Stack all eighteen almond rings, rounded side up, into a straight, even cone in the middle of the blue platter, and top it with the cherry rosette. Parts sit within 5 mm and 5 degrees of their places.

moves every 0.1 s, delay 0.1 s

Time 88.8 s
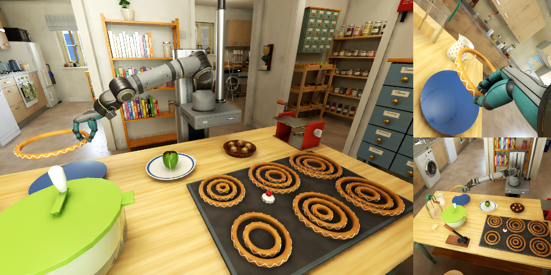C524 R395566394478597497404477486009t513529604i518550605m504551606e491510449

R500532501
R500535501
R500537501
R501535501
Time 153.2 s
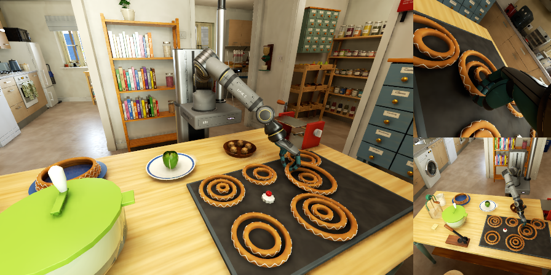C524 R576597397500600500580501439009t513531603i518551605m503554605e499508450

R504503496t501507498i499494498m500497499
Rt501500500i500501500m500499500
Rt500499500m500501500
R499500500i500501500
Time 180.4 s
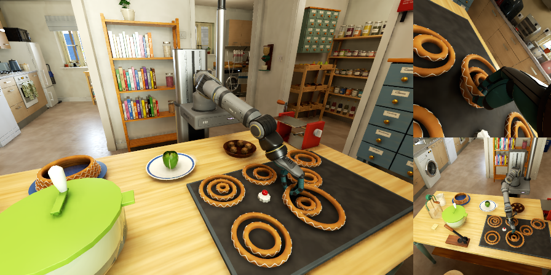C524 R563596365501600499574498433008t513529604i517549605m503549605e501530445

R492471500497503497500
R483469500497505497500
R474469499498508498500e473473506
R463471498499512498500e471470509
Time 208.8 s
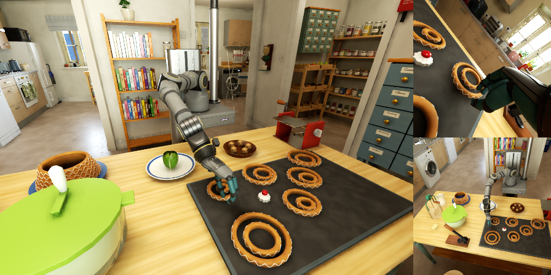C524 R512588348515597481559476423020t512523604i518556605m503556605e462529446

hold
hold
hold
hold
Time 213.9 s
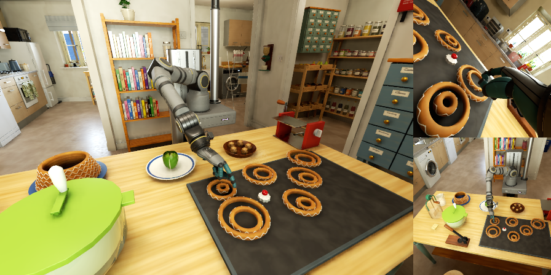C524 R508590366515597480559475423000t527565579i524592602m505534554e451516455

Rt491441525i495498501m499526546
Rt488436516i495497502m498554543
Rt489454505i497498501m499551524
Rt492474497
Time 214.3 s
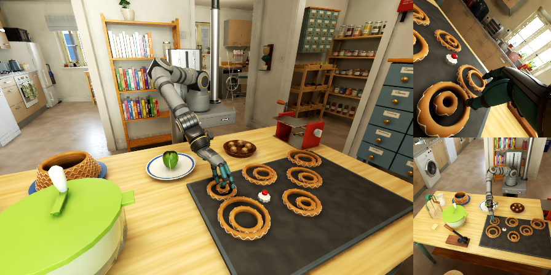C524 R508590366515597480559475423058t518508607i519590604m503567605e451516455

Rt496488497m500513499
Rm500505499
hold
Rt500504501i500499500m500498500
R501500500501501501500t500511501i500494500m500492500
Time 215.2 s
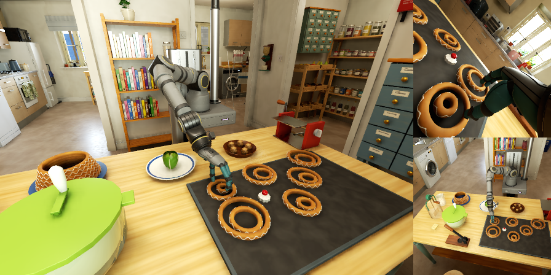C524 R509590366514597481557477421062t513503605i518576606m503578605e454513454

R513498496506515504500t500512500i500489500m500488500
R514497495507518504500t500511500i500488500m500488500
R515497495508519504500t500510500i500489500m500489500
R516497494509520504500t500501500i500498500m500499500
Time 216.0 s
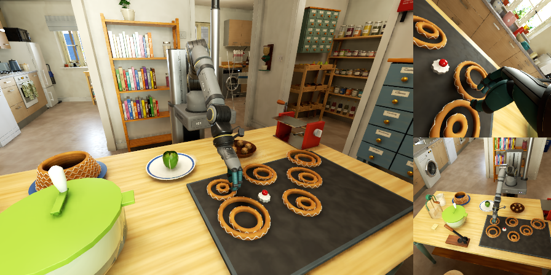C524 R519590363501600498520498402023t513522604i517557605m503558605e492499451

R513504496507516501500t500499500i501500500m500499500
R510506497506512500500t500505499i500497499m500497500
R507507498505508500500t499496501i500503501m500501501
R503505499
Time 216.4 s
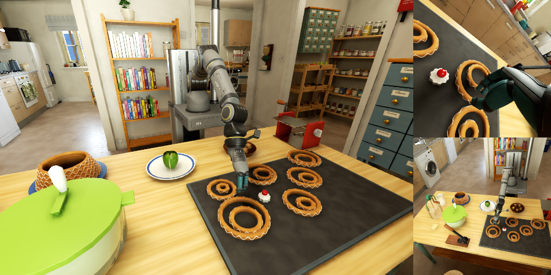C524 R524591362500600508500508400018t513525604i518554605m503556605e500503450

R500503500501502500500m500501500
hold
hold
hold
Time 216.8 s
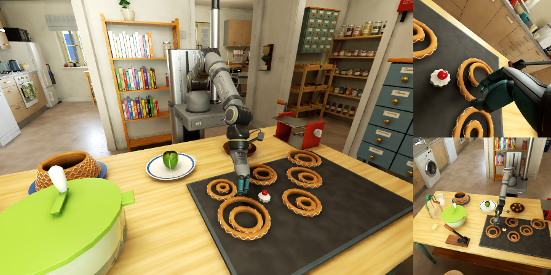C524 R524592362501599510496510401021t513522604i518556606m503556605e501505449

R500509501
R500518502
R500522501
R500518499
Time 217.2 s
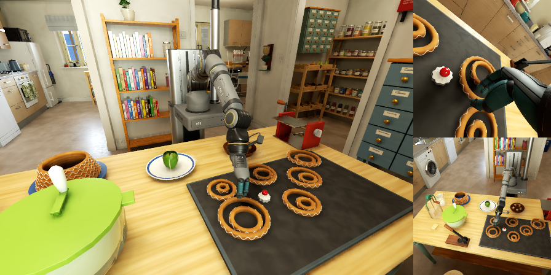C524 R525596362501599510496510401021t513522604i518556606m503556605e502507448

R499513499
R499509499
R499507500
R500505500
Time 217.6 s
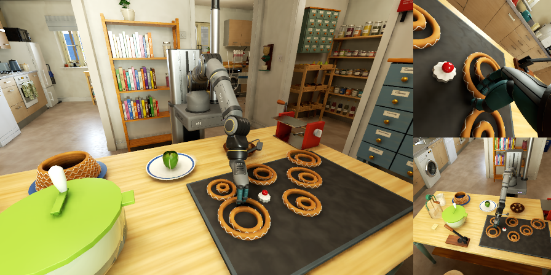C524 R524601362501599510496510401021t513522604i518556606m503556605e503510447

hold
R500502501500500501500
hold
Rt500505500i500495500m500495500
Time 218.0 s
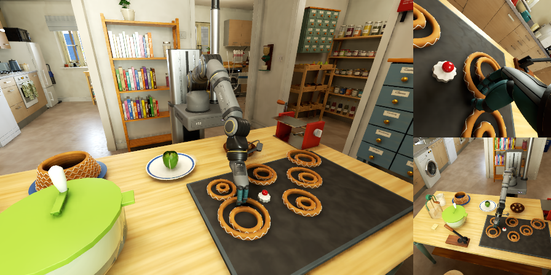C524 R524602362501600510496510401021t513522604i518556605m503556605e503511447

hold
Ri500494500m500498500
Rt500504500i500494500m500502500
Rt500504500i500494500
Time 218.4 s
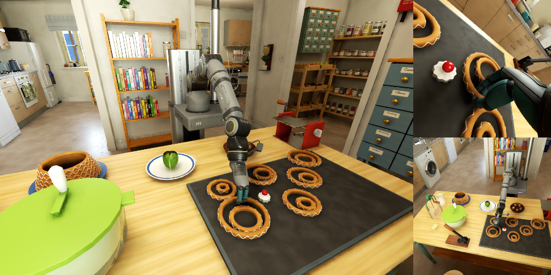C524 R525602362500600509496509401013t513527604i518552606m503553605e503511447

Rt500501500i500498499m500499500
Rt500506498i500494497m500496499
Rt501513495i499490495m500494498
Rt502518493i499487495m500494498
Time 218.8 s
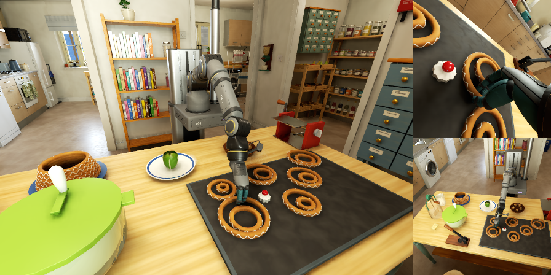C524 R524602362500600510496510401011t513528604i518550605m503552605e503511447

hold
Ri500487495m500495498
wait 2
R500497500
R500491500
R499482500
R498474501
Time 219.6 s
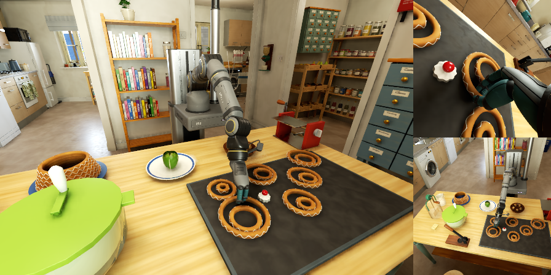C524 R525601362500599510496510401008t513529604i518550605m503552605e503510447

R495468503
R492466505500501499500
R482470510500504499500
R472477516500506500500
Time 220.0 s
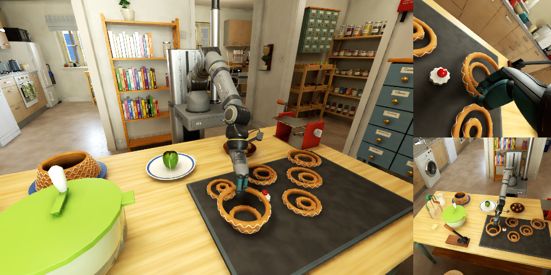C524 R523591363500600510496510401008t513529604i518550605m503552605e501503450

R460482522500509500500
R453484526500510500500
R446485528501511500500
R444486528501512500500
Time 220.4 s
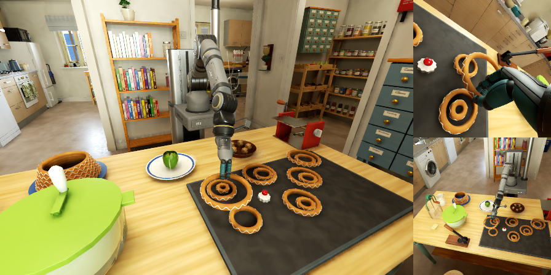C524 R511583370502600509486509401008t513529604i518550605m503552605e497492456

R442487527501512500500
R441488527500512500500
R440488526500512500500
R439489524501513501500
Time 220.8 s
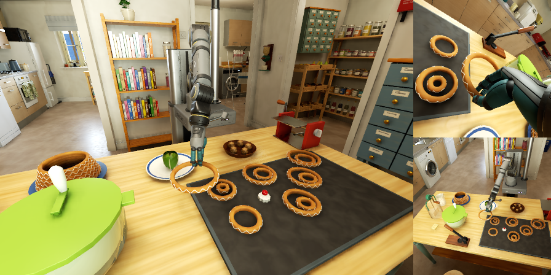C524 R490579379503600509472510405008t513529604i518549605m503552605e491483464

R439490522501513501500
R438491521501513500500
R438491520500512500500
R437492519500512500500
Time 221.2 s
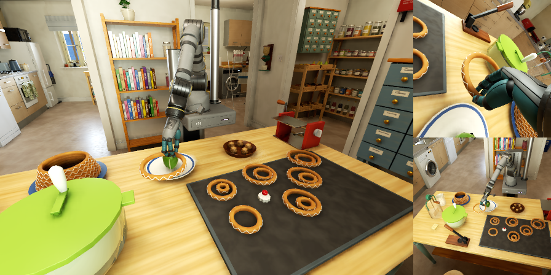C524 R468575388504600509457510410008t513529604i518549605m503552605e485478470

R437493517500512500500
R436494516500513500500
R436494514500513501500
R436495513500513501500
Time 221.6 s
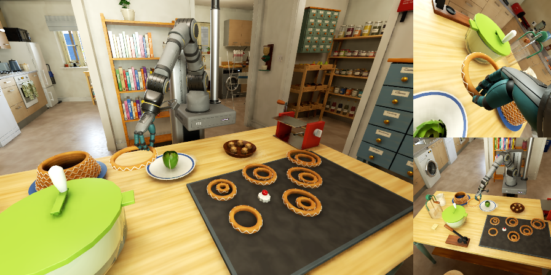C524 R445572394506599508444510418008t513529604i518550605m503552605e477477473

R436497511500512501500
R435498510500512500500
R435500508500512500500e470514495
R435500507500513500500
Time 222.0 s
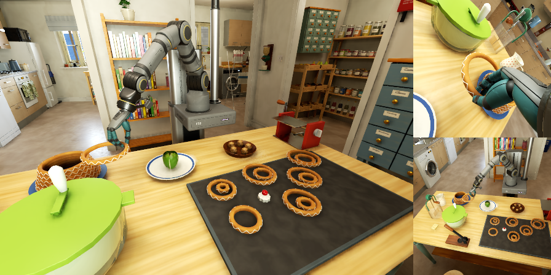C524 R422571398507599507432510428008t513529604i518550605m503552605e469480472

R437502506500512501500
R441503504500511501500
R450504503500509501500
R459505502499508501500
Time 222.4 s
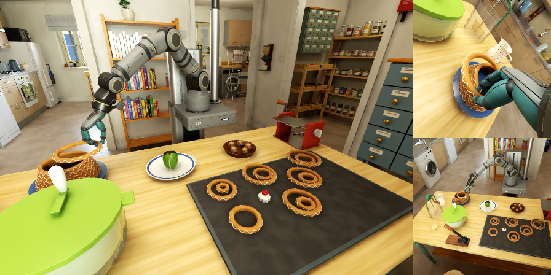C524 R399572400508599507422511439008t513529604i518549605m503552605e458487469

R471506501499506501500
R481506500
R491504500m501494497
R497501500500501500500
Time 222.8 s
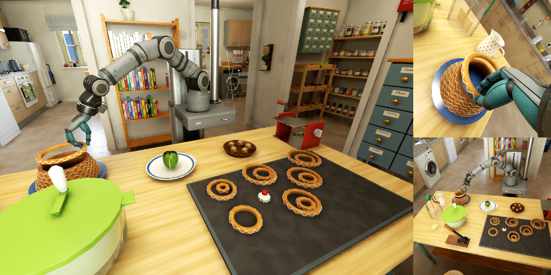C524 R387574400509599506417510445008t513529604i518550605m503552605e452494467

hold
hold
R501500499
R501501499
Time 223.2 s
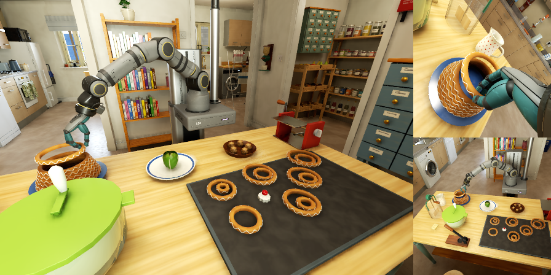C524 R385574400509599506416511446008t513529604i518549605m504551605e452495466

R501507500
R501512500
R501515500
R500513500
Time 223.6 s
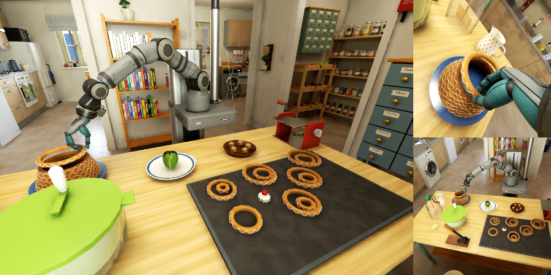C524 R386577400509599506416511446008t513529604i518549605m504551605e452495466

R500510500
R501509500
R501506500
R501504500t502512496i499490497m500496499
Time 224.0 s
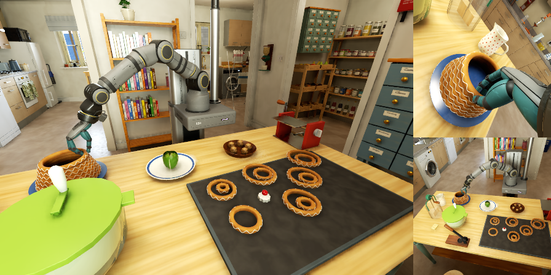C524 R386582400509599506416511446008t513529604i518549605m504551604e451497465

Rt500504499i500497499m500499500
Rt500499500i500501500m500501500
Rt500499500i500501500m500501500
Rt500499500i500502500m500502500
Rt500498500i500502500m500503500
Rt500497500i500503500m500504500
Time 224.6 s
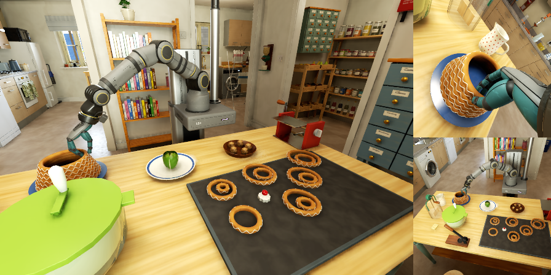C524 R386582401509599505416510446013t513527604i518552605m504553605e451497465

Rm500502500
Rt500498500i500503500m500499500
Rt500498500m500499500
hold
Ri499501500m500501500
hold
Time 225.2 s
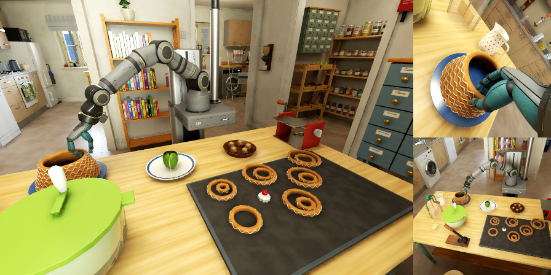C524 R386582401509599505416510446020t513523604i518556605m504556605e451498465

hold
R501494500
R503489500500499500500
R509482500500497500500
R517479501500494500500
R532482503500489500500
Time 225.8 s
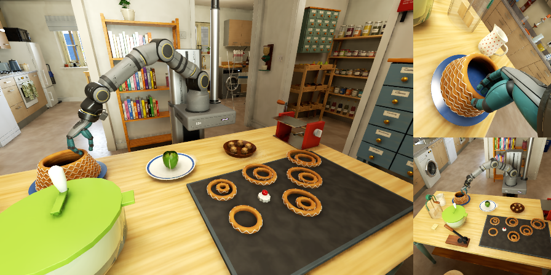C524 R386580401509599505417510446020t513523604i517556605m504556605e452495466

R545488505500484500500
R557494506500480500500
R563497506500478500500
R566499506501478500500
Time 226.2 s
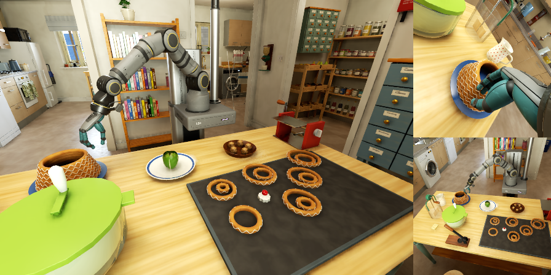C524 R401574402507600506428510432020t513523604i517556605m504556605e457485472

R567499506501477499500
R567500507501477499500
R567500507500477499500
R567501507500477499500
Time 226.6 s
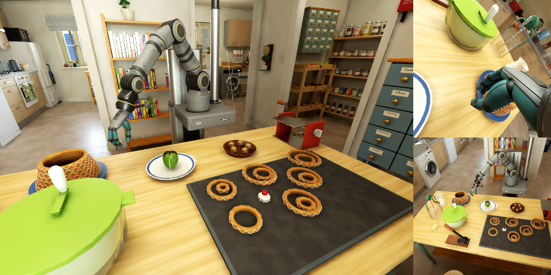C524 R424574405505600509449510414020t513523604i517556605m504556605e464477479

R567502506500477499500
R566502506501477500500
R567502506501477500500
R567503506501477499500
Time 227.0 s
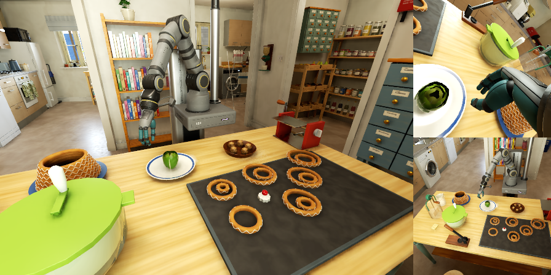C524 R448574408502600509476509403020t513523604i517556605m504556605e469473485

R567503506500477499500
R566504506500477499500
R566504506500477499500
R567505506500477499500
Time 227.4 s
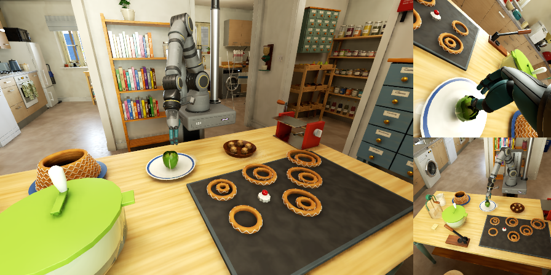C524 R469575411499600510500510400020t513523604i517556605m504556605e472471488

R567505506500477499500
R567506507500477499500
R566506507500477499500
R566507506500477500500
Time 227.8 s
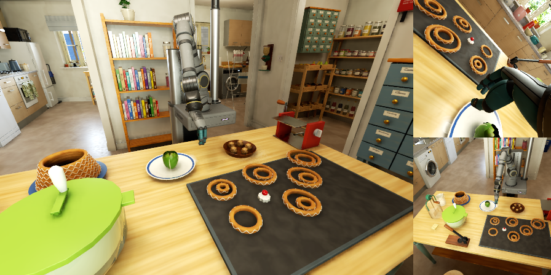C524 R496577414496600509532510406020t513523604i517556605m504556605e475471486

R565507506500477500500
R566508506500477500500
R565508507501478499500
R565508507500478499500
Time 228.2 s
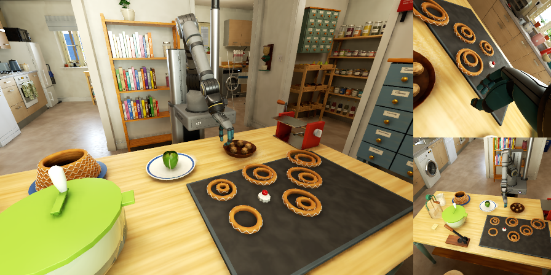C524 R519580417493599508558510419020t513523604i517556605m504556605e480473480

R565508507500478499500
R566509507500477499500
R565509507500477500500e520520471
R565510507500477500500
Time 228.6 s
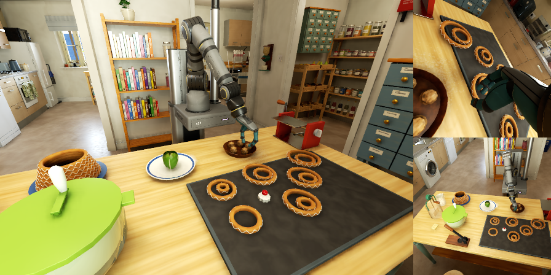C524 R543583420492599506578510438020t513523604i517556605m504556605e487478471

R565510507500478499500
R565510507500478499500
R563510507500478499500
R557511506499480499500
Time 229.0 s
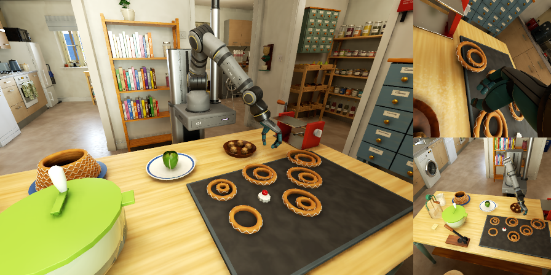C524 R567586422490599504592511463020t513523604i517556605m504556605e495487460

R549512505499483499500
R536511504500488499500
R523509503500492499500
R510505501
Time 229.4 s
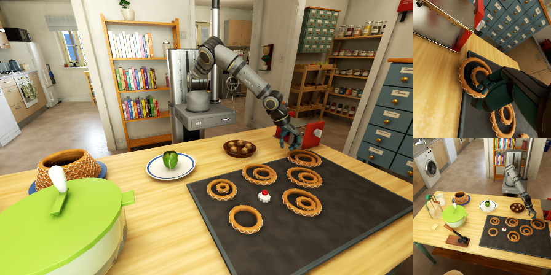C524 R586591425490599502598510484020t513523604i517556605m504556605e505498454

R503502500
hold
R499499499500500500500
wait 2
R499509500
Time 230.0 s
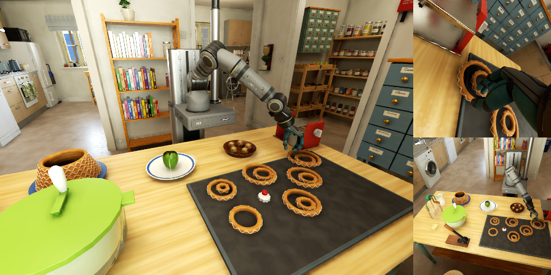C524 R588592425490600501599510487020t513523604i517556605m504556605e507501453

R498518501
R498522501
R499518500
R503510499
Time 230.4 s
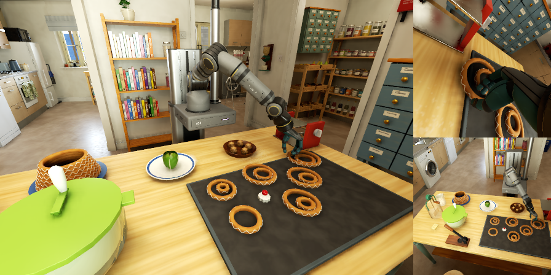C524 R588597425490599501599510487020t513523604i517556605m504556605e508503452

R508504499
R512500498
R511500498
R503500499m499501501
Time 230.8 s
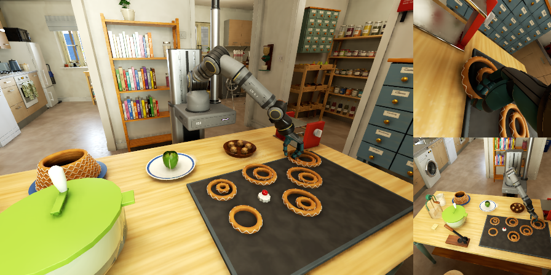C524 R590600425490599501599510487020t513523604i517556605m504555605e510506451

R494500501
R489501501
R489501501
R493503501
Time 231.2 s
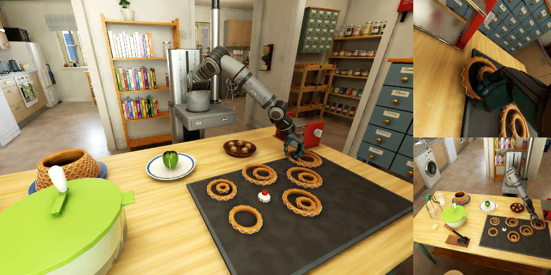C524 R590600425490600501599510487020t513523604i517556605m503556605e510506451

R496504500
R499505500
R499504500
hold
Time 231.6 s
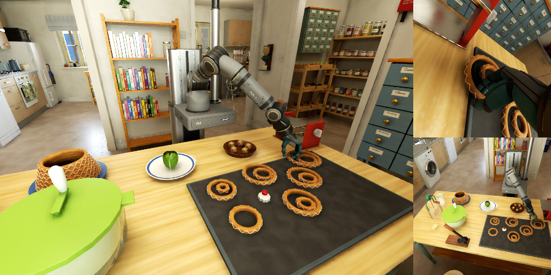C524 R588601425490600501599510487021t513523604i517556605m503556606e509506451

R499502500m501501500
hold
Rt500504500i500495500m500499500
hold
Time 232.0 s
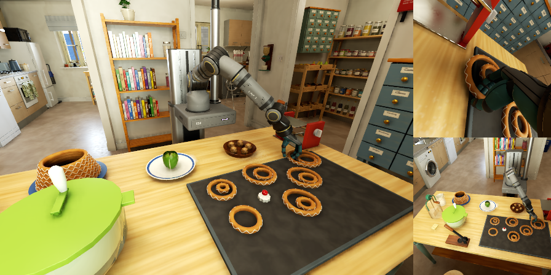C524 R588602425491600501599509487020t513523604i517556605m504556605e509506451

Ri500495500m499500500
Rt500503501i500499500
Rt500503500m500501500
Rt500504500
